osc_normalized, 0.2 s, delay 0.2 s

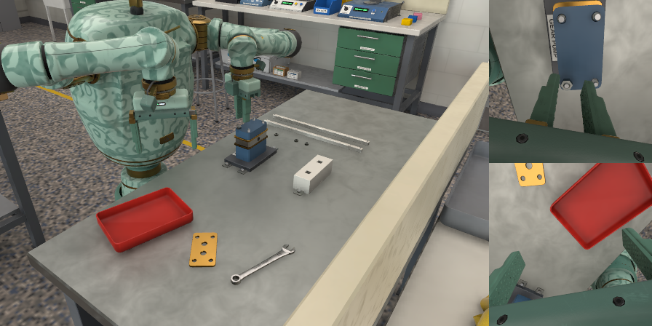R 454 -241 214, 1 0 -100, -67 -75 0, 110. L 397 95 150, 1 1 -100, 97 -24 1, 25. Base. Camera 1075 -732 629, -54 67 -51, 78 63 0

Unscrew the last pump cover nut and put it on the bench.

[0.000, 0.000, 0.000, 0.000, 0.000, 0.000, -1.00, -0.001, -0.007, -0.071, -0.001, -0.006, -0.027, 0.54, 0.000, 0.000, 0.000]
